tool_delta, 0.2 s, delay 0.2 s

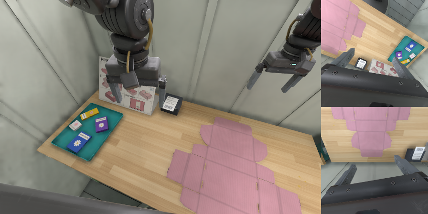R 386 319 368, 0 100 0, -99 0 14, 110. L -57 270 256, 0 100 0, -99 0 14, 110. Base. Head 8 49. Camera 714, 0 76 65, 100 0 0

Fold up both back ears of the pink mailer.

R501500500500500500500 L501499500500500500500 B478503366
